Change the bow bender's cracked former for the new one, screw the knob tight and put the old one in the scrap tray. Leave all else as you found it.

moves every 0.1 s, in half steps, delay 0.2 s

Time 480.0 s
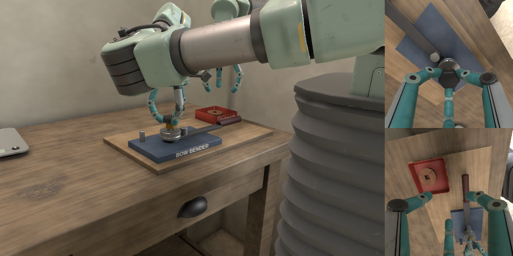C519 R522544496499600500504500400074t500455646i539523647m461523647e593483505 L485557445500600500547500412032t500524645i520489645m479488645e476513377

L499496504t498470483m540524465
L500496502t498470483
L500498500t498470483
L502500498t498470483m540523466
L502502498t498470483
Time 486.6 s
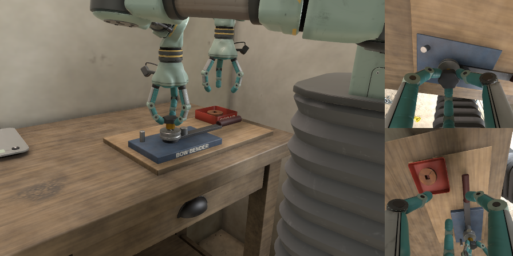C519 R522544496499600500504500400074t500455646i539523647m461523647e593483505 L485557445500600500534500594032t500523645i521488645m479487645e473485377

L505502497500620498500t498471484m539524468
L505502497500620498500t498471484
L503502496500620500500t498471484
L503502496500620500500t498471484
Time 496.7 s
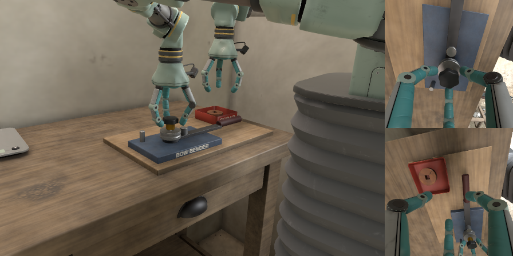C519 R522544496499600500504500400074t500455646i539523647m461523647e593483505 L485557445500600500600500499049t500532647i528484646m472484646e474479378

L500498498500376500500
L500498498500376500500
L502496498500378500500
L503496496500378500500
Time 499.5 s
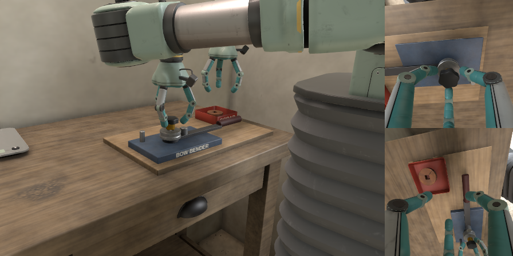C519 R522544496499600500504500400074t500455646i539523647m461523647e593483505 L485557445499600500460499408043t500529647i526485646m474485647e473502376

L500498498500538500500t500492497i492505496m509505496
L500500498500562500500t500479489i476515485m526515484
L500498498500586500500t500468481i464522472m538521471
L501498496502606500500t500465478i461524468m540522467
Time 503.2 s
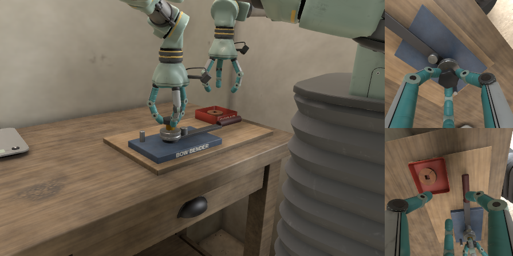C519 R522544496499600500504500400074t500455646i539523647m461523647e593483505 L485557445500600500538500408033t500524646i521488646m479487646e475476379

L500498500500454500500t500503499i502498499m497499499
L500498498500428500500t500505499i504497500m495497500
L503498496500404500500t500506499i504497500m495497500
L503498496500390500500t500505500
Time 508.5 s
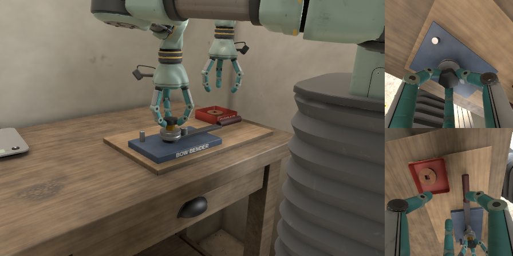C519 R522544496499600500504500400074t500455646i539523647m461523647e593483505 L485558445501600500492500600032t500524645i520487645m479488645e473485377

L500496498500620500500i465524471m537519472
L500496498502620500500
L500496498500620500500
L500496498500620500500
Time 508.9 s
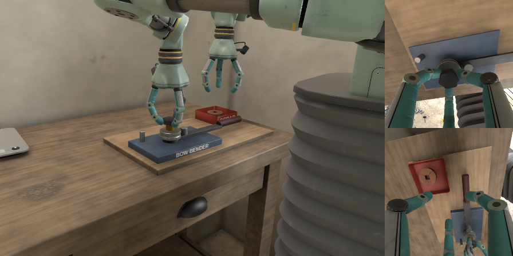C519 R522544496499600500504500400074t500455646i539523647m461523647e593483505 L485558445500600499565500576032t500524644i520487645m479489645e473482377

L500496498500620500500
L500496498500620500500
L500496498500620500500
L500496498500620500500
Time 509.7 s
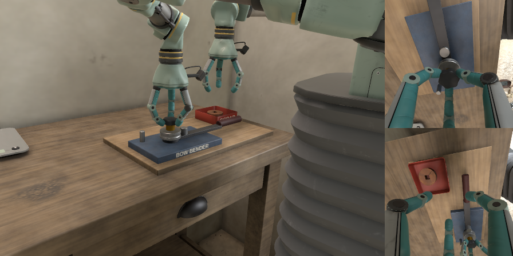C519 R522544496499600500504500400074t500455646i539523647m461523647e593483505 L485558445500600499575500434032t500524645i520488645m479489645e475476379

L500496498500548500500
Lt500475487i470521478m531516480
L500496498500504500500t500480490i475519483m525513485
hold
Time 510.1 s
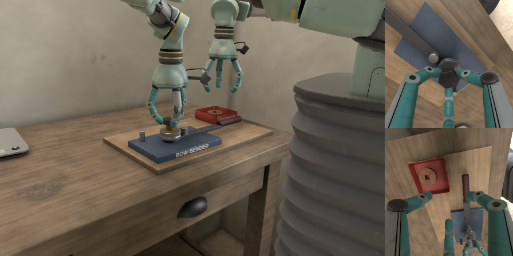C519 R522544496499600500504500400074t500455646i539523647m461523647e593483505 L485558445500600500538500408032t500524645i521488645m480488645e475476379

Lt500478489i472519481m527514483
L503496496500498500500t500488495i485510492m515508493
L503496496500496500500t500499500i499500500m500500501
L503496496500490500500t500501500i501499500m499499500
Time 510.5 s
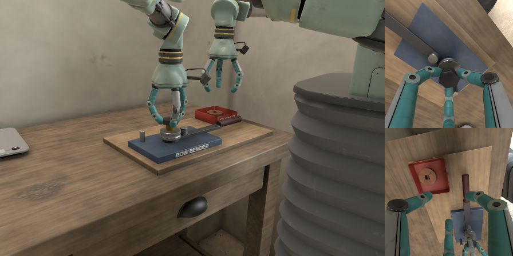C519 R522544496499600500504500400074t500455646i539523647m461523647e593483505 L484558445500600500538500407032t500525645i522489645m480488645e475476379

L505496497500484500500t500502500i502499500m498499500
L505498497500466500500t500503500i502498500m497499500
L505498497500440500500m498500500
L503498496500414500500t500501500i501499500m498500499
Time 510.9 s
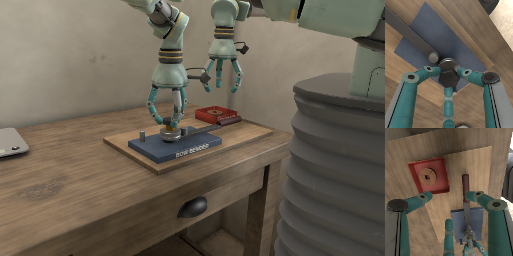C519 R522544496499600500504500400074t500455646i539523647m461523647e593483505 L485558445500600500545500411038t500527645i524488646m478486646e475476379

L500498498500394500500t500499500
L500498498500384500500
L501498496500378500500t500501500i502499500m498499500e496522499
L503496496500378500500t500503500i502498500m497498501
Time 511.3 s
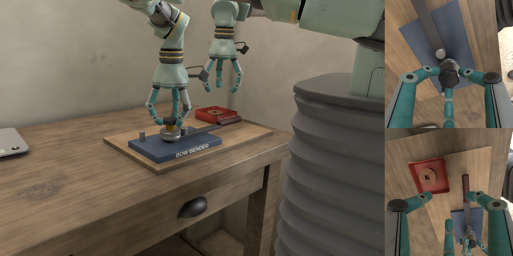C519 R522544496499600500504500400074t500455646i539523647m461523646e593483505 L485558445500600499587500450041t500529645i525487646m476486645e475477379

L503498496500378500500t500503501i502498501
L502498498500378502500t500503501m497498501
L500498498500378502500i501499501m498499501
L500496498500378500500i501499500
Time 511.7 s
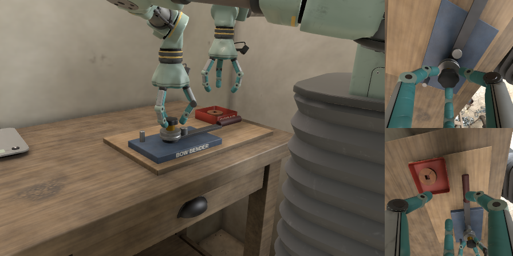C519 R522544496499600500504500400074t500455646i539523647m461523647e593483505 L485558445501600499596500528046t500531646i527485646m473485646e474480378

L501498496500378500500
L501498496500378500500
L502498498500378502500
L502498498500378500500e498526500
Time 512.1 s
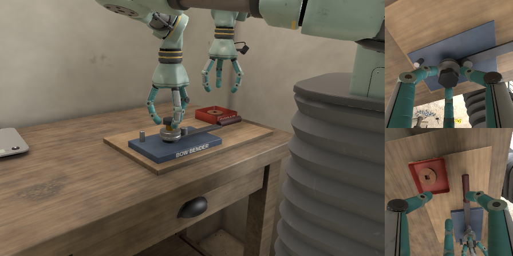C519 R522544496499600500504500400074t500455646i539523647m461523647e593483505 L485558445501600500546500589049t500532646i528484647m472484646e473483377

L502498498500378500500
L501496496500378500500
L503498496500378502500
L502498498500378502500
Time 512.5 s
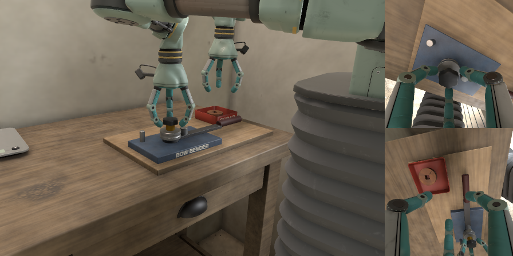C519 R522544496499600500504500400074t500455646i539523647m461523647e593483505 L485558445501600500468500595049t500532646i528484646m472484646e472487376

L502498498500378500500
L500496498500378500500
L501498496500378500500e500532498
L501498496500378500500
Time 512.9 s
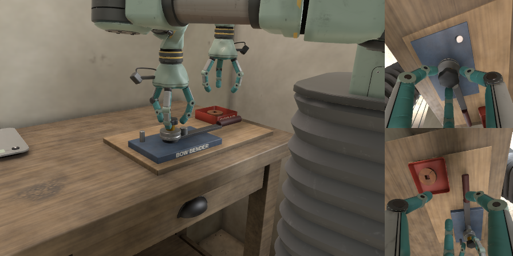C519 R522544496499600500504500400074t500455646i539523647m461523647e593483505 L485558445500600501410500543049t500532646i528484646m472484646e472491376

L503498496500378500500
L502496498500378502500
L502498498500378500500
L502498498500388500500
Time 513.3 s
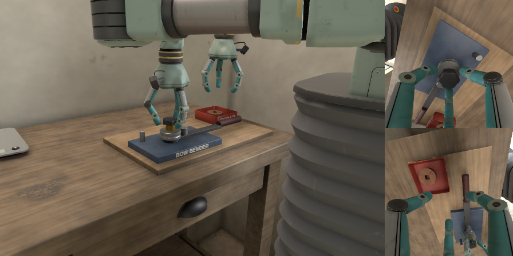C519 R522544496499600500504500400074t500455646i539523647m461523647e593483505 L485558445500600501407500464049t500532646i528484646m472484646e472496375

L500498498500406500500
L500496498500436500500
L500496498500468500500
hold
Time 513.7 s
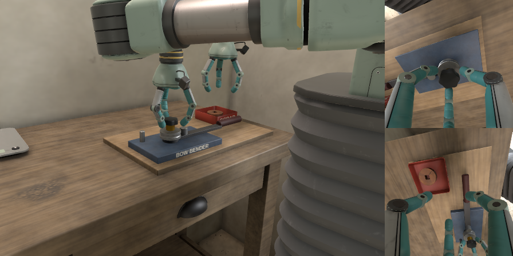C519 R522544496499600500504500400074t500455646i539523647m461523647e593483505 L485558445500600500451500413049t500532646i528484646m472484646e473500375

hold
L502498498
hold
hold
hold
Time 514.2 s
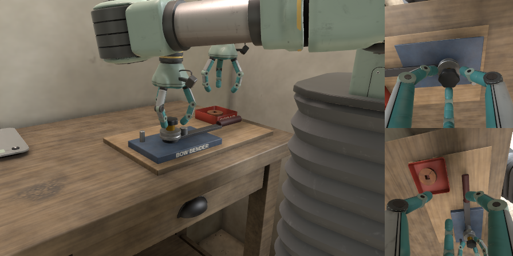C519 R522544496499600500504500400074t500455646i539523647m461523647e593483505 L485558445500600500458500409049t500532646i528484646m472484646e473501376

L503498496
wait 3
L502498498500504500500t500496500i496502500m504502500
L502498498500508500500
L500496498500514500500t500496500i496502500m504502500
L500496498500524500500t500496500i496502500m504502500
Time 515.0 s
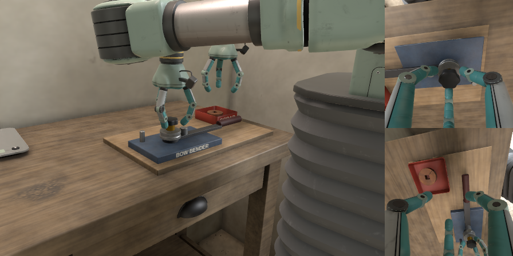C519 R522544496499600500504500400074t500455646i539523647m461523647e593483505 L485558445500600500456500410044t500530646i526485647m474485646e473501376

L500498498500548500500t500496500i496502500m504502500
L502498498500572500500t500496500i496502500m504502500
L502498498500592500500t500501500i496502500m500501500
L500498498502604500500t500499500i500501500m501500500
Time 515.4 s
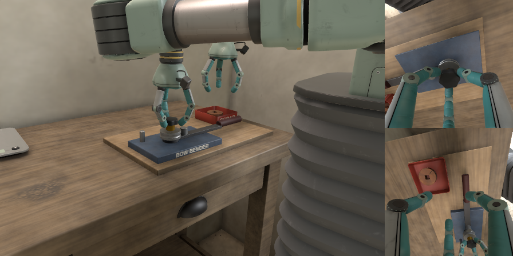C519 R522544496499600500504500400074t500455646i539523647m461523647e593483505 L485558445500600500433500426037t500527647i522487647m477487647e473499376

L500498498502610500500t500486495i484510492m517509492
L500496498500612500500t500475488i473517482m530516482
L502496498500612500500t500474486i470519479m530517480
L502496498500612500500t500475487i471519480m529517481
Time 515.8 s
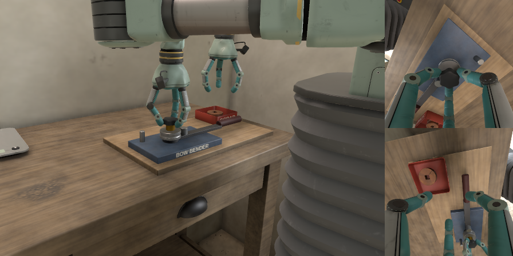C519 R522544496499600500504500400074t500455646i539523647m461523647e593483505 L485558445500600500401500487033t500525646i520487646m479488646e472494376

L502496498502612500500
L502496498500612500500t500474487i469520479m530519480
L502496498500612500500
L502496498500610500500
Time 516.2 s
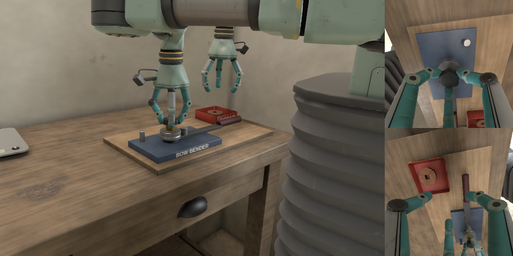C519 R522544496499600500504500400074t500455646i539523647m461523647e593483505 L485558445500600500418500558032t500525646i520487646m480488646e472489376

L502496498500610500500e503488505
L502496498500612500500t500473485i468521476m531520478
L502496498500612500500t500471484i466522474m533521476
L502496498500610498500t500470483i465523472m535522474
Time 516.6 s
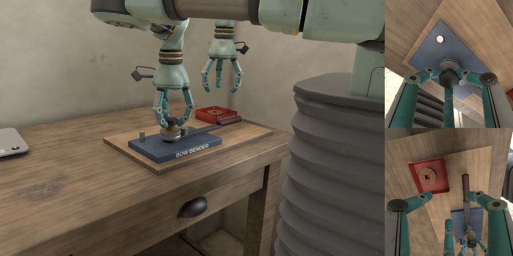C519 R522544496499600500504500400074t500455646i539523647m461523647e593483505 L485558445500600500478500597032t500525646i520487646m480488646e473486377

L504496499500602498500
L504496499500592500500i465524472
L504496499502578500500t500467481i462525468m538523470
L504496499502564500500
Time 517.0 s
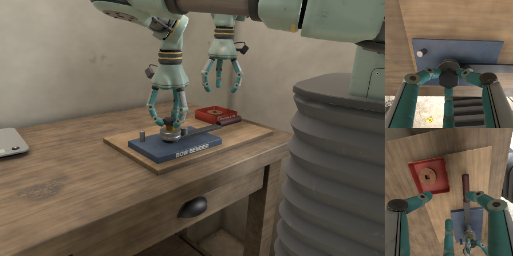C519 R522544496499600500504500400074t500455646i539523647m461523647e593483505 L485558445501600499544500590032t500524646i520487646m480488646e473483377

L504496499500552500500
L504494499500544500500m537524470
L504494499500540500500
L504496499500540500500
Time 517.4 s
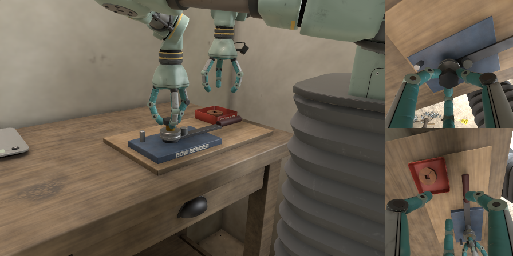C519 R522544496499600500504500400074t500455646i539523647m461523647e593483505 L485558445500600500574500567032t500524646i520487646m480488645e474481378

L504496499500540500500
L504494499500540498500i463526468
L504494499500538498500
L504494499500538500500
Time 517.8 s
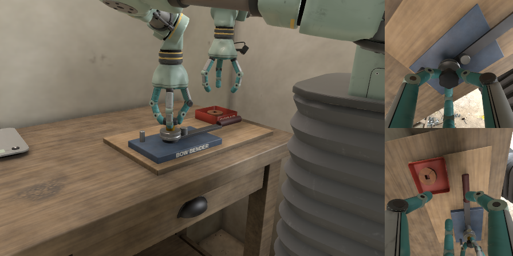C519 R522544496499600500504500400074t500455646i539523647m461523647e593483505 L485558445500600500589500546032t500524646i520487646m480488645e474480378

L504494499500540500500
L504494499500540500500
L504494499500540500500
L504494499500538500500
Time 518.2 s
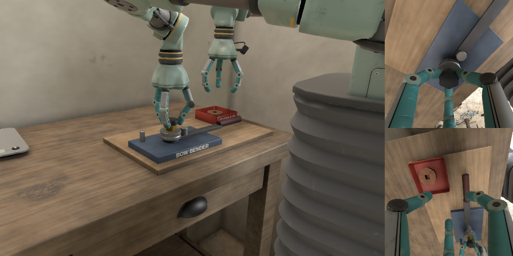C519 R522544496499600500504500400074t500455646i539523647m461523647e593483505 L485558445500600499598500521032t500524646i520487646m479488646e474480378

L504494499500540500500
L505494497500540500500
L505494497500540500500t500467480i464527468
L505494497500538500500
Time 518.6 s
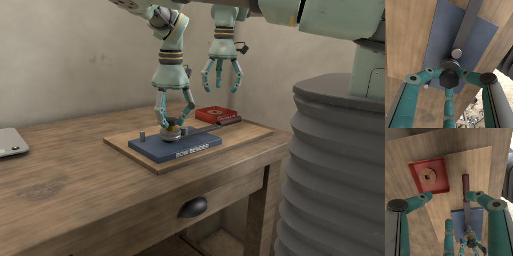C519 R522544496499600500504500400074t500455646i539523647m461523647e593483505 L485558445500600499600500495032t500524646i519487646m479488646e474479379

L505494497500540500500
L505494497500540500500
L505494497500540500500
L505494497500540500500
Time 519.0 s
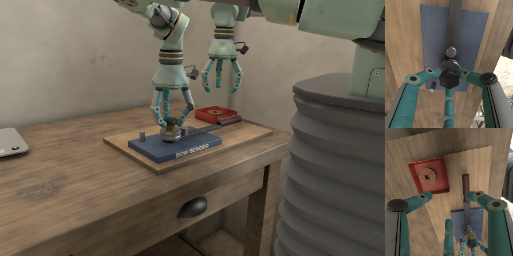C519 R522544496499600500504500400074t500455646i539523647m461523647e593483505 L485558445500600499595500470032t500524646i518486646m478489646e475478379

L503494496500540500500i467529468m540521469
L503494494500538500500
L503494494500526500500i469531469m542519469
hold
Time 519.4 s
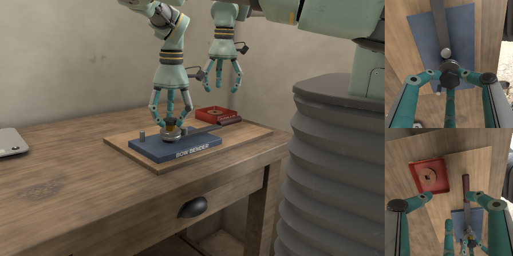C519 R522544496499600500504500400074t500455646i539523647m461523646e593483505 L485558446500600499585500447032t500525646i516485645m477491646e475477379

hold
Lm543517469
Li470532468
L501494494500508498500
L501494494500518498500
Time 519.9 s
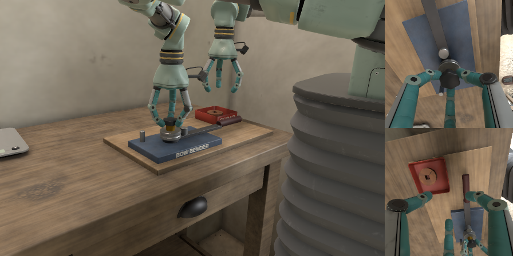C519 R522544496499600500504500400074t500455646i539523647m461523647e593483505 L485558446499600499582500443032t500525646i516485645m477491646e475477379

L503494494500526500500
L503494494500528500500i470533468m543516469
L501494494500528500500
L501494494500530500500t499467480i471534468m543515469
